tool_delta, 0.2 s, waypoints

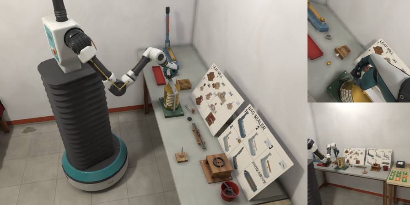R 105 996 1455, 0 100 0, 88 0 48, 23, tips 15 28 124, 24 65 125, 6 65 125, -10 40 63, -21 40 57. Base. Camera 1215, 0 65 76, 100 0 0

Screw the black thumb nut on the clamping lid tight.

R501501499500500559485t502509498i499494499m500494498r500500498l500500499 B500500500
